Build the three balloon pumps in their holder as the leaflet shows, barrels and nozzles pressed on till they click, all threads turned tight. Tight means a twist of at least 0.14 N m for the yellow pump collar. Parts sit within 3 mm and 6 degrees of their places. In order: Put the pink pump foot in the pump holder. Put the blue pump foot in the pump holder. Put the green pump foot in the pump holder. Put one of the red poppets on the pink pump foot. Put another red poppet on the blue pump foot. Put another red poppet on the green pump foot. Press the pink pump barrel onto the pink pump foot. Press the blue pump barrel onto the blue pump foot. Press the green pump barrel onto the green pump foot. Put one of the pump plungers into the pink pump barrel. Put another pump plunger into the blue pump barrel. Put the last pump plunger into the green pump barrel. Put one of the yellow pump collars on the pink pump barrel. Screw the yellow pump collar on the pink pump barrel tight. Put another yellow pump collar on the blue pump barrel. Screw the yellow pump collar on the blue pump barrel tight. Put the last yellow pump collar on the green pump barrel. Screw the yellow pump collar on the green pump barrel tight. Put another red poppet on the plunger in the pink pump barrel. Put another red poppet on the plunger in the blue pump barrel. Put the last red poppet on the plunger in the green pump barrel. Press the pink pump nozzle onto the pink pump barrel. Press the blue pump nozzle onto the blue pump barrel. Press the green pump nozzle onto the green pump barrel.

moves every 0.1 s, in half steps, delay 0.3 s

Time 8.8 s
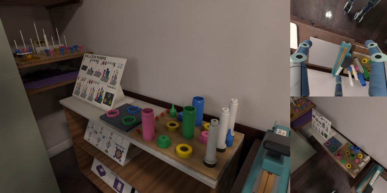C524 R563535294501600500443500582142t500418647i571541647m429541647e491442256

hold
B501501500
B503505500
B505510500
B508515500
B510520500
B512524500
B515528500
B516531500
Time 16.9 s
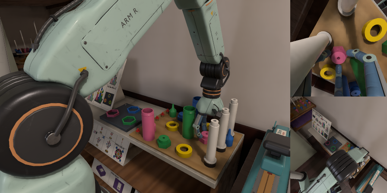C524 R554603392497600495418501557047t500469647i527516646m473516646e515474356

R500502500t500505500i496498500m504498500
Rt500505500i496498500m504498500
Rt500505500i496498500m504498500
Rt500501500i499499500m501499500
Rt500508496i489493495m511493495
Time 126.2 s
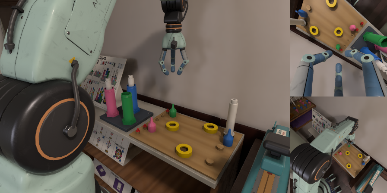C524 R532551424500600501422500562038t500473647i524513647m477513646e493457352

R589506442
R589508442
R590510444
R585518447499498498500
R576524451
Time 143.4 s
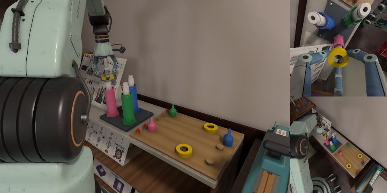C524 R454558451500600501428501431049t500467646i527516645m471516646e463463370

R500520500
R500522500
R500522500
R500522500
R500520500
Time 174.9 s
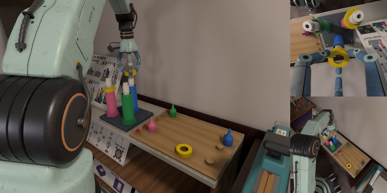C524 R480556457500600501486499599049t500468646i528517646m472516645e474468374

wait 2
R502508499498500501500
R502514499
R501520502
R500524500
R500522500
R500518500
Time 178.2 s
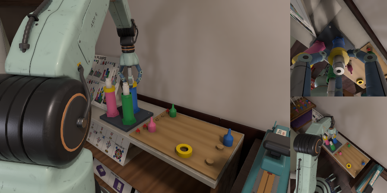C524 R480571458500600501577501437049t500467646i528517646m472516645e474473378

R501502502500552500500t500516495i480487492m519489493
R500502500500532500500t500506498i493495498m507496498
R500502500500518500500t500499500i501500500m499500500
R498502501499508498500t500497500i502502500m497501500
Rt500497500i502502500m497501500
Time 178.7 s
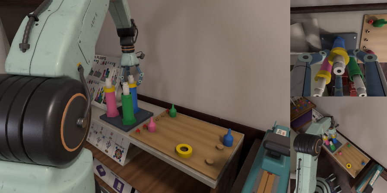C524 R480571458500600501520501402049t500467646i528517646m472516645e474473378

R500500500500500500500m498501500
hold
R500500500t500499500i501500500m499501500
R500500500500494500500t500499500i502501500m499501500
R500500500500468500500t500498501m498501501
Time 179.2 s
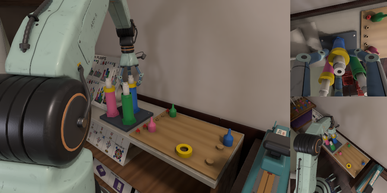C524 R480571458501600501514501401056t500464646i531519646m469518646e474473378

R500500500500436500500
R500500500500412500500i501500501
R500500500500398500500
R500500500500394500500
R500500500500392500500
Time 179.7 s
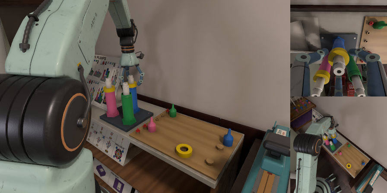C524 R480571458501600501546501411061t500461647i533519646m467519646e474473378

R502500499498392501500
R502500499498394501500
R500500500501394502500
R500500500501392502500
R502500499500392500500
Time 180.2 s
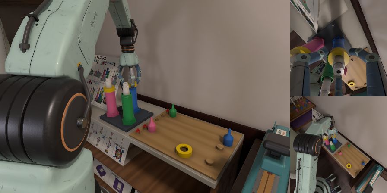C524 R480571458500600501600500492062t500461647i534519647m466519647e475473378

R500500500500392500500
R500500500500392500500
R500500500500392500500
R500500500500394500500
R501500502500392500500
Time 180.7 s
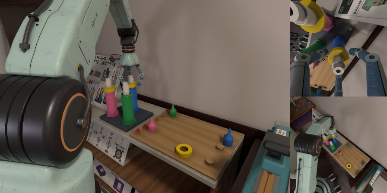C524 R480571457499600501558500581062t500461647i534519647m466519647e475473378

R501500502500394500500
R500500500500394500500
R500500500500394500500
R500500500500394500500
R500500500500392500500
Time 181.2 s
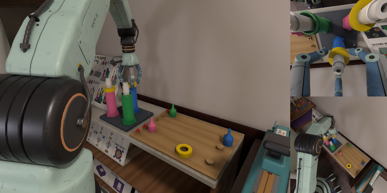C524 R481571458500600500460500592062t500461647i534519647m466519647e475473378

R498500501500392500500
R498500501500392500500
R500500500500394500500
R500500500500394500500
R500500500500394500500
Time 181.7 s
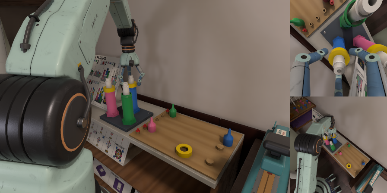C524 R480571458500600500401500514062t500461647i534519647m466519647e474473379

R500500500500406500500
R500500500500420500500t500506500i495497500m504498500
R498500501500448500500
Rt500506500i495497500m504498500
R500500500500524500500t500501500i498499500m501499500
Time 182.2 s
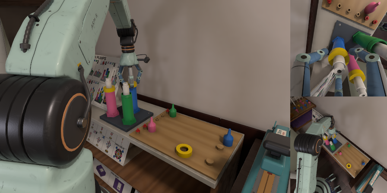C524 R480571458501600500426501433062t500461647i534519647m466519647e474473378

R500500500500562500500t500509497i489493496m511494497
R500502500500588500500t500516494i479488491m520488492
R500502500500600500500t500519493i476487489m522487490
R502500499500606500500t500516494i478488491m520488492
R502500499500608500500i479488491m519489492
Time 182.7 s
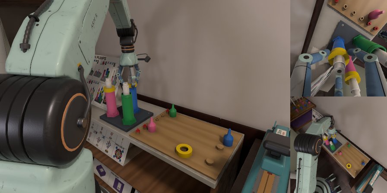C524 R480571458501600500421501439051t500467647i529516647m471517646e474474379

R500500500500608500500t500515495
R500500500499608498500i480489492m518489493
R500500500499606498500
R500500500500608500500
R502500499500608500500
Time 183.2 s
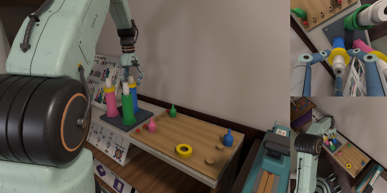C524 R480572458500600500406500535050t500468646i529516646m472517646e474474379

R502500499500608500500
R500500500500608500500
R500500500500606500500
R500500500500606500500
R500500500500606500500
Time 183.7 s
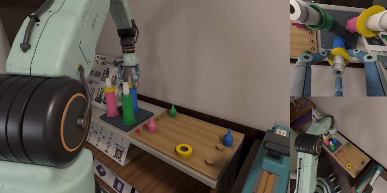C524 R480572458500600500472500596050t500468646i529517646m471517646e475474379

R500500500500608500500
R499500498500608500500
R499500498500606500500
R500500500500606500500
R500500500499608498500
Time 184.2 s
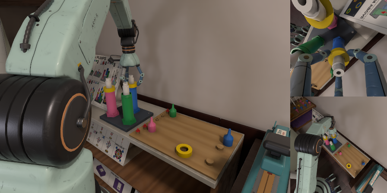C524 R480572458499600501567500574050t500468646i529517646m471517646e475473378

R500500500499606498500
R500500500500606500500
R500500500500608500500
R500500500500608500500
R498500501500604500500
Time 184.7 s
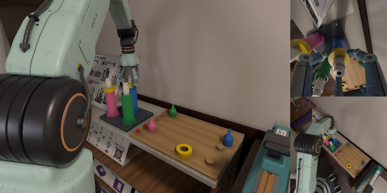C524 R480572458500600501596500471050t500468646i529517646m471517646e475473378

R498500501500594500500
R500500500500578500500t500511497i485491495m514491495
R500500500500552500500t500504499i495497499m505497499
R500500500499526498500t500499500i501501500m499501500
Rt500497500i502502500m497502500
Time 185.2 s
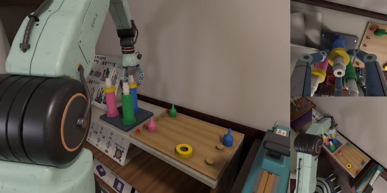C524 R480572458500600501539501408050t500468646i529517646m471517646e474473378

R500500500500502500500t500496500i503502500m496502500
hold
Rt500498500i502501500
R500500500500494500500t500498500
R500500500500466500500
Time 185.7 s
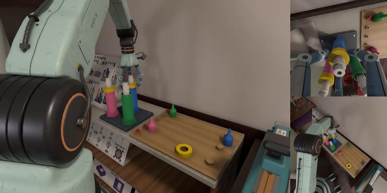C524 R480572458501600501514501401056t500464646i531518647m469519646e474473378

R500500500500436500500
R500500500500414500500
R499500498500400500500
R499500498500394500500
R500498500501394502500
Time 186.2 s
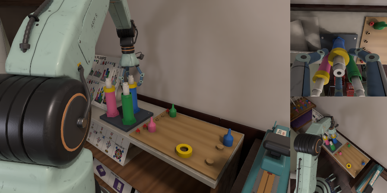C524 R480572458501600501539501408061t500462647i533519647m467519646e474473378

R500498500501394502500
R502500499500392500500
R502500499500392500500
R501500502500394500500
R501500502500394500500
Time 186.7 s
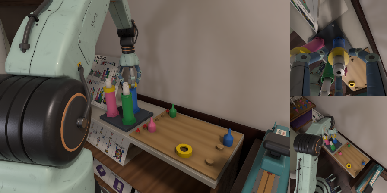C524 R480572457500600502598501482061t500461647i533519647m467519646e475473378

R500500500500394500500
R500500500500392500500
R500500500500392500500
R500502500500394500500
R502500499500394500500
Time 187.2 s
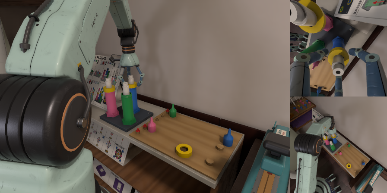C524 R480572458499600501558500581061t500461647i533519647m467519646e475473378

R500500500500394500500
R501500502500394500500
R501500502500392500500
R500500500500392500500
R498500501500394500500
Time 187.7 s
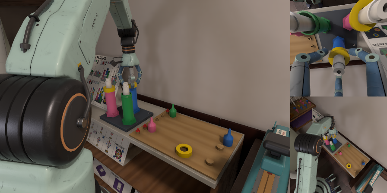C524 R480572457499600500471500596061t500461647i533519647m467519646e475473378

R498500501500394500500
R500500500500392500500
R500500500500392500500
R500500500502394499500
R500500500502394499500
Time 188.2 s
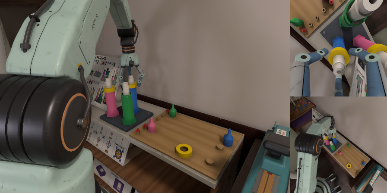C524 R480572458500600500403500525061t500461647i533519647m467519646e475474379

R500500500500406500500
R498500501500422500500t500505500i496497500m504498500
R500500500500448500500
Rt500505500i496498500m504498500
R500500500500524500500t500501500i499500500m500499500
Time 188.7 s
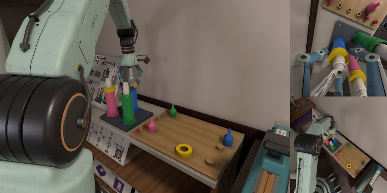C524 R480572458501600500431501428061t500462647i533519647m467519646e474473379

R500500500500562500500t500510497i486492495m513492496
R500502500500588500500t500520493i474485488m525485489
R500502500500602500500t500525490i468482483m531482484
R500500500500606500500t500523491i471484485m528484486
R500500500500606500500t500521492i473485487m525485488
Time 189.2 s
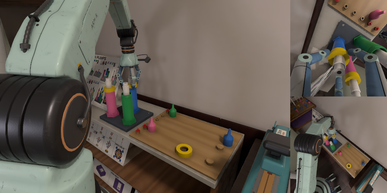C524 R480572458501600500427501432052t500466646i530517647m470517646e474473379

R500500500500608500500t500519492i475486488m523486489
R502500499500608500500t500518493i476486489m522487490
R502500499500608500500i477487490
R500500500500606500500t500517494
R500500500500608500500
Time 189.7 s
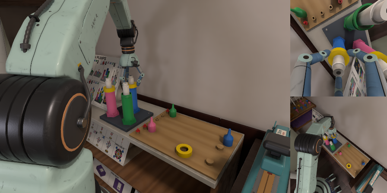C524 R480572458500600500406500535049t500468646i528516646m472516646e474474379

R500500500500606500500
R500500500500606500500
R500500500500608500500
R500500500500608500500
R500500500500608500500
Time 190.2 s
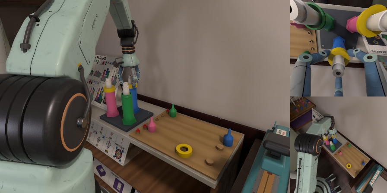C524 R480572458500600500481500598049t500468646i529516646m472516646e475474379

R499500498500608500500m521488491
R499500498500608500500
R500500500500606500500
R500500500500608500500
R500500500500606500500
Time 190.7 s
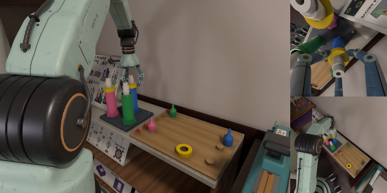C524 R480573458500600501568500574049t500468646i529516646m472516646e475473378

R500500500500606500500
R500500500500606500500
R500500500500606500500
R500500500499608498500
R500500500499606498500
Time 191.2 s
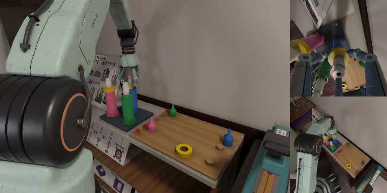C524 R480573458500600501598501481049t500468646i529516646m472517646e475473378

R498500501500596500500
R500500500500578500500t500513496i483489494m516491494
R500500500500550500500t500504499i494496499m506497499
R500500500500524500500t500499500i501501500m499500500
R500500500500510500500t500497500i502502500m497501500
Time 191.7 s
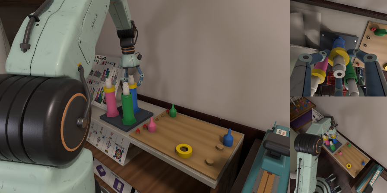C524 R480573458500600501532501405049t500468646i529516646m472517646e474473378

Rt500496500i503502500m496502500
hold
Rt500499500
R500500500500494500500t500499500i501501500
R500500500500468500500i501501500m499500500
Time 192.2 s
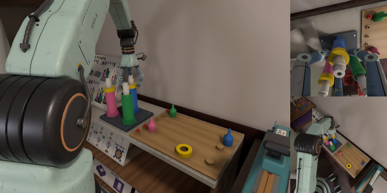C524 R480573458500600501514501401057t500463646i532518647m469518646e474473378

R500500500500436500500t500499500
R500500500500412500500m499500500
R500500500500400500500t500499500
R500500500500394500500
R500500500500392500500
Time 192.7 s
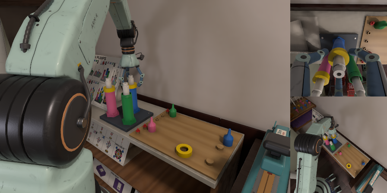C524 R480573458500600501538501408060t500462646i533519647m467519646e474473378

R500500500500394500500
R502500499501394502500
R502500499501394502500
R500500500500394500500
R500500500500392500500
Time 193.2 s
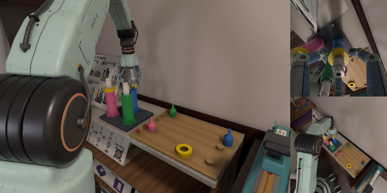C524 R480573458500600501598500482061t500461646i533519647m467519646e474473378

R500500500500392500500
R500500500500394500500
R500500500500392500500
R500500500500392500500
R500500500500392500500
